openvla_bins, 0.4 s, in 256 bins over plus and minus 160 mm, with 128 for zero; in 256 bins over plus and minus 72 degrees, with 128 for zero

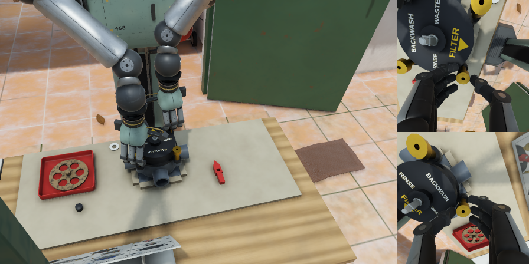R -182 68 984, -6 67 74, -21 71 -67, 26, tips 0 -22 145, 23 19 147, 0 21 147, -23 19 147. L -95 -36 1083, -4 67 74, -37 -70 62, 25, tips 0 22 146, 23 -17 146, 0 -21 147, -23 -16 146. Base. Camera 930, 4 -68 -73

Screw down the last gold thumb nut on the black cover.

129 128 128 125 159 162 14 128 132 125 128 125 126 128 127 127 128 125 126 128 128 128 130 96 94 79 128 134 128 128 121 128 128 123 127 128 121 128 128 128 128
